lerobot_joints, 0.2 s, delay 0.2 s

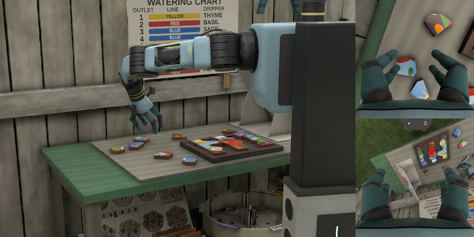R joints 147 6 -119 61 148 -104 -43, 443 -36 504, 0 0 -100, 0 100 0, 112, tips 19 -66 131, 19 66 131, -19 66 131, -19 -66 131. L joints 78 54 -96 53 -63 58 -148, 603 404 72, 27 -32 -91, -74 -67 2, 64, tips 19 40 131, 19 -40 131, -19 -41 131, -19 40 131. Torso joints 737. Base. Camera -1264 549 545, 96 -13 -23, -14 -99 -1
{"right_j1.pos": 147.0, "right_j2.pos": 5.9, "right_j3.pos": -118.7, "right_j4.pos": 60.9, "right_j5.pos": 147.5, "right_j6.pos": -104.1, "right_j7.pos": -42.8, "right_grip.pos": 100, "right_thumb_x.pos": 18.6, "right_thumb_y.pos": -65.9, "right_thumb_z.pos": 131.2, "right_index_x.pos": 18.6, "right_index_y.pos": 65.7, "right_index_z.pos": 131.2, "right_middle_x.pos": -18.6, "right_middle_y.pos": 65.7, "right_middle_z.pos": 131.2, "right_ring_x.pos": -18.6, "right_ring_y.pos": -65.7, "right_ring_z.pos": 131.2, "left_j1.pos": 77.7, "left_j2.pos": 53.6, "left_j3.pos": -96.3, "left_j4.pos": 52.7, "left_j5.pos": -63.2, "left_j6.pos": 58.3, "left_j7.pos": -148.3, "left_grip.pos": 58, "left_thumb_x.pos": 18.6, "left_thumb_y.pos": 40.3, "left_thumb_z.pos": 130.8, "left_index_x.pos": 18.6, "left_index_y.pos": -40.2, "left_index_z.pos": 131.0, "left_middle_x.pos": -18.6, "left_middle_y.pos": -40.6, "left_middle_z.pos": 130.8, "left_ring_x.pos": -18.6, "left_ring_y.pos": 39.9, "left_ring_z.pos": 130.8, "t1.pos": 737.1, "forward.pos": 0.0, "left.pos": 0.0, "turn_left.pos": 0.0}

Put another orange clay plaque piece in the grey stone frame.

{"right_j1.pos": 147.0, "right_j2.pos": 5.9, "right_j3.pos": -118.7, "right_j4.pos": 60.9, "right_j5.pos": 147.6, "right_j6.pos": -104.1, "right_j7.pos": -42.8, "right_grip.pos": 100, "right_thumb_x.pos": 18.6, "right_thumb_y.pos": -65.8, "right_thumb_z.pos": 131.2, "right_index_x.pos": 18.6, "right_index_y.pos": 65.7, "right_index_z.pos": 131.2, "right_middle_x.pos": -18.6, "right_middle_y.pos": 65.7, "right_middle_z.pos": 131.2, "right_ring_x.pos": -18.6, "right_ring_y.pos": -65.7, "right_ring_z.pos": 131.2, "left_j1.pos": 75.9, "left_j2.pos": 47.7, "left_j3.pos": -95.8, "left_j4.pos": 40.9, "left_j5.pos": -62.8, "left_j6.pos": 59.4, "left_j7.pos": -150.9, "left_grip.pos": 58, "left_thumb_x.pos": 18.6, "left_thumb_y.pos": 40.5, "left_thumb_z.pos": 130.8, "left_index_x.pos": 18.6, "left_index_y.pos": -40.5, "left_index_z.pos": 131.0, "left_middle_x.pos": -18.6, "left_middle_y.pos": -40.9, "left_middle_z.pos": 130.8, "left_ring_x.pos": -18.6, "left_ring_y.pos": 40.2, "left_ring_z.pos": 130.8, "t1.pos": 737.1, "forward.pos": 0.1, "left.pos": -0.2, "turn_left.pos": 0.0}
